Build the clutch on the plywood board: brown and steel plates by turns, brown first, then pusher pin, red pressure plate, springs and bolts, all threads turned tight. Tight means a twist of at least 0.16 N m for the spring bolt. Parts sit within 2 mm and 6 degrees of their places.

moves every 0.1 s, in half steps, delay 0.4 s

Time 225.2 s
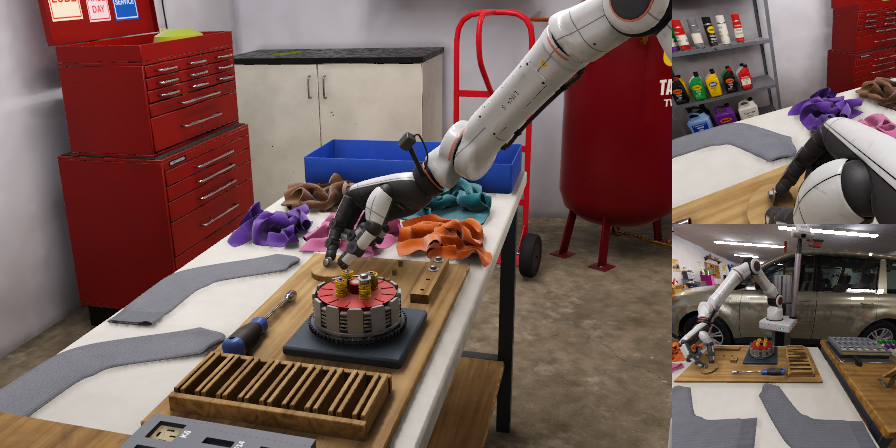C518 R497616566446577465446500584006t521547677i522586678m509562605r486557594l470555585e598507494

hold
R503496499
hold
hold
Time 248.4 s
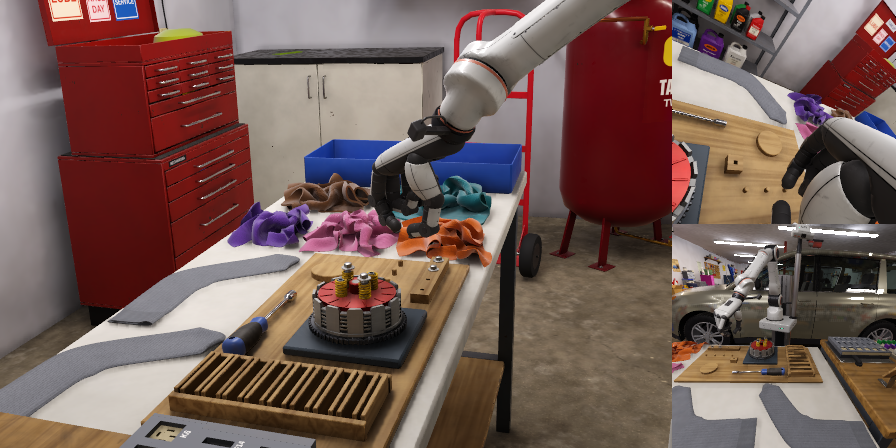C518 R524598537501600503433498574006t524547655i525587657m509562605r486557594l470555585e617482456

R511500514499478502500
R513500515499474502500
R514498518499470502500
R515500519500466500500
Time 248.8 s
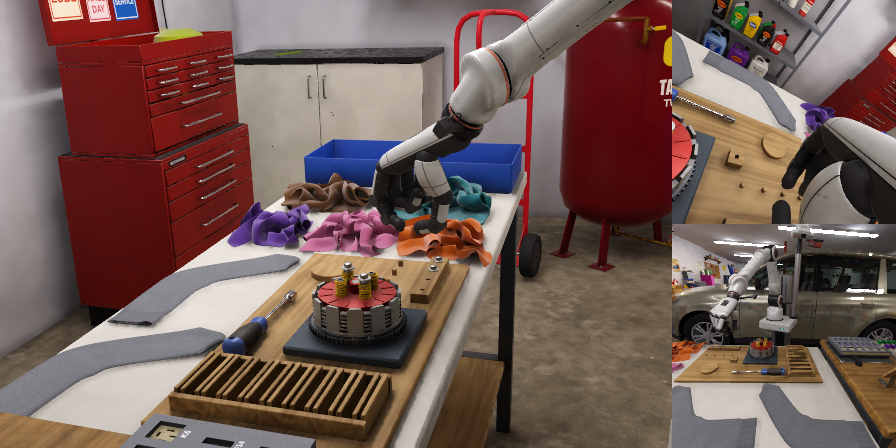C518 R526598540500600503421499562006t524547655i525587657m509562605r486557594l470555585e617482458

R515502519498466499500
R517502524497460501500
R523508531497450501500
R526518533497442501500
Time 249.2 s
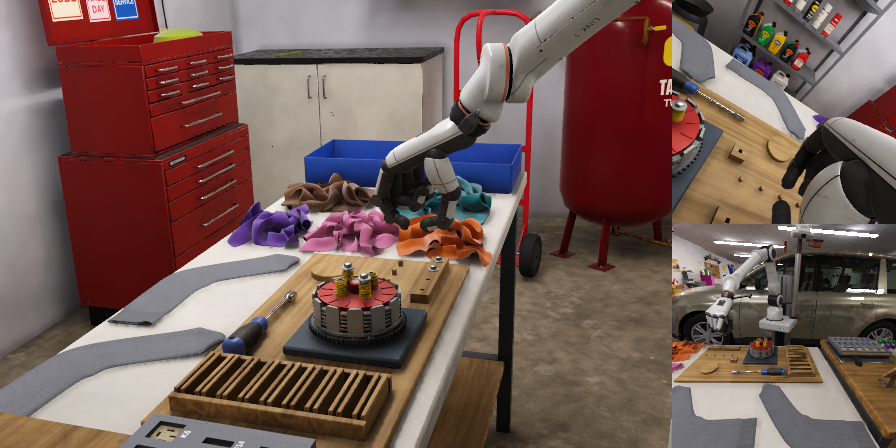C518 R529598544500600503412498547006t524547655i525587657m509562605r486557594l470555585e617483461

R526536533497444501500
R522550528498452499500
R516560517498468499500
R510558507498484499500
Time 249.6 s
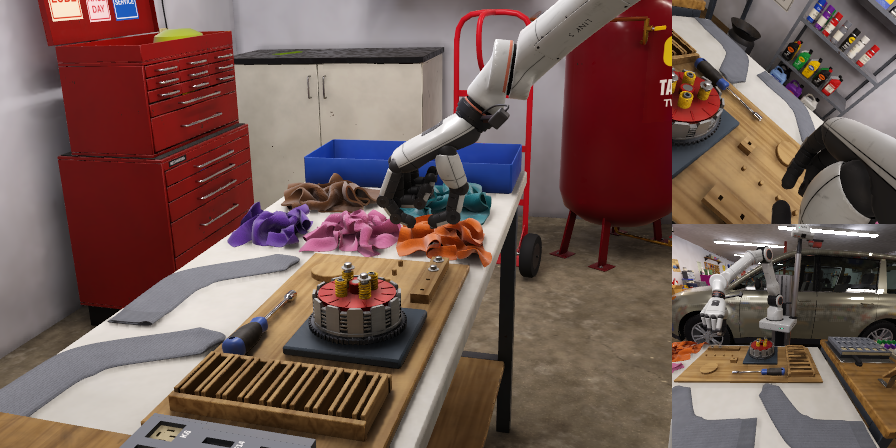C518 R533600550499600502401499511006t524547655i525587657m509562605r486557594l470555585e614488474

R505542503498494499500
R503522499500498500500
R502510496
hold
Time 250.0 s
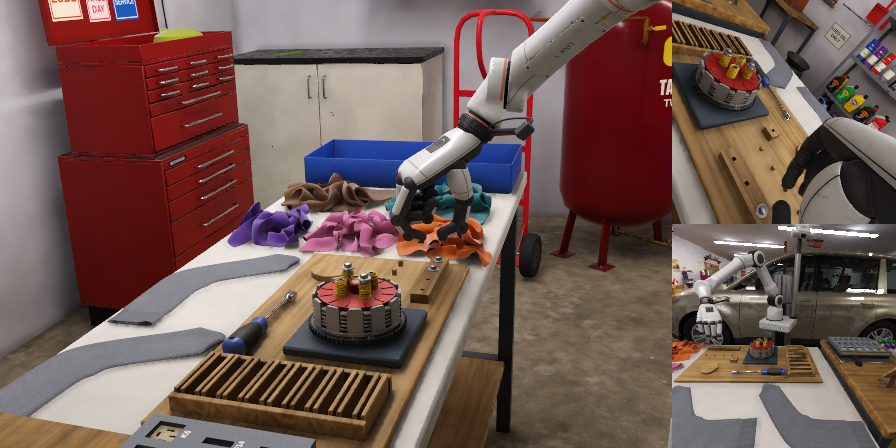C518 R536610555499600501402499481006t524547655i525587657m509562605r486557594l470555585e611495485

hold
hold
hold
hold
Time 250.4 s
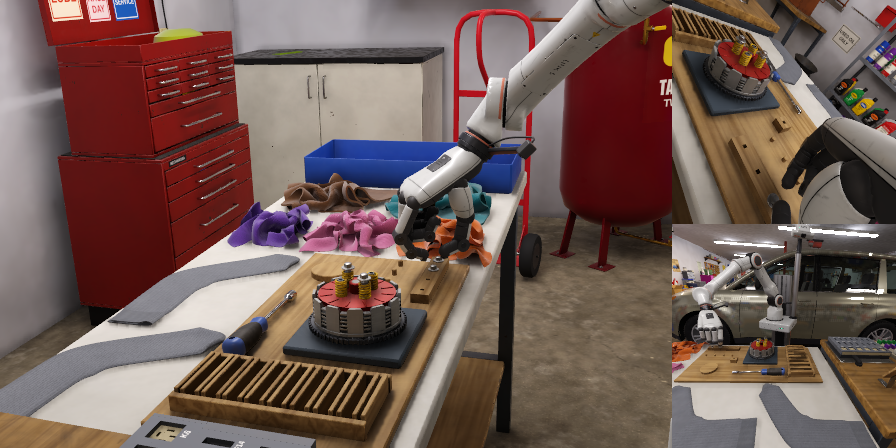C518 R537616555499600500402499478006t524547655i525587657m509562605r486557594l470555585e609498489

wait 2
R499502497
R499508497
R501516498
R501520498
R501518498
R501512498
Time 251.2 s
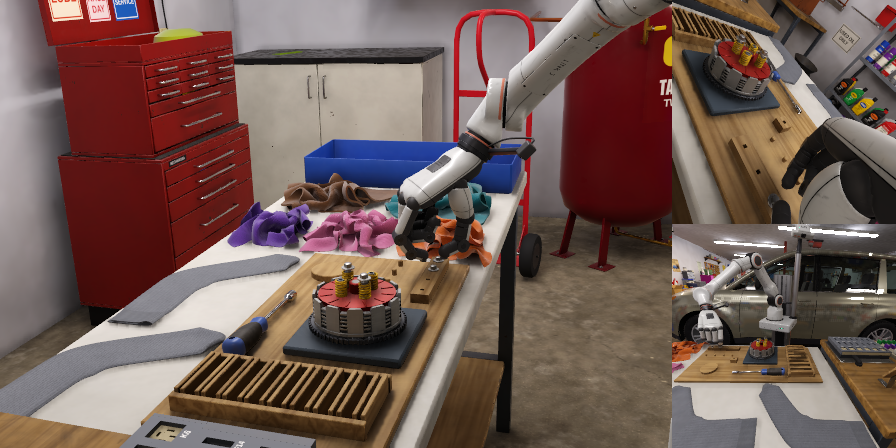C518 R537617555499600500402499479006t524547655i525587657m509562605r486557594l470555585e609498489

hold
hold
Rt500503500i500497500
Rt500505500i500495500
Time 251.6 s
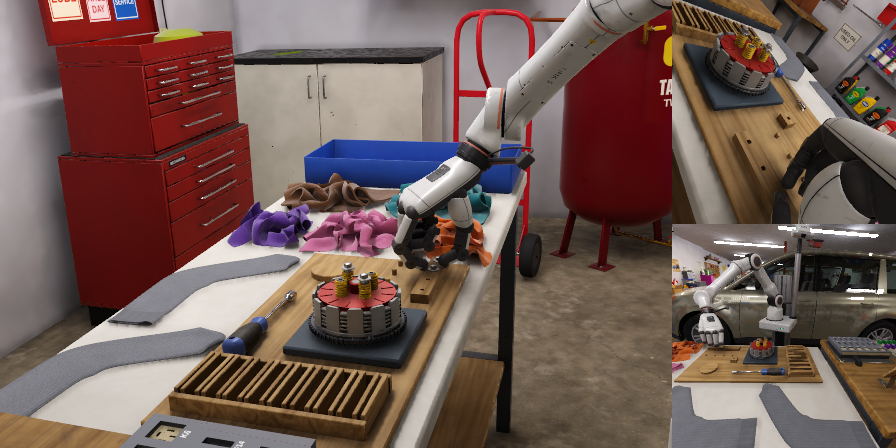C518 R537621555499600500402499478006t524547655i525587657m509562605r486557594l470555585e608500491

Ri501495500
Rt500504499i500495500
Rt500500498i500499499
Rt501503497i501496498m500500497r500501497l501500498
Rt501506497i501494497m500499495r500500496l501501496
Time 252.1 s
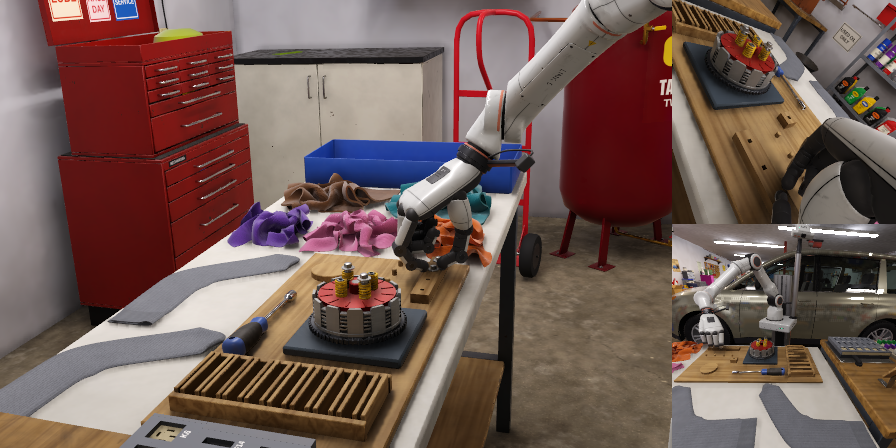C518 R537621555499600500402499479002t524550655i525584656m509562605r486557594l470555585e608500491

Rr500500496
Rm500500495r500500496l501501496
R502500501t501507497m500500495r500500496l501501497
Rm500500496r499500496l500501497
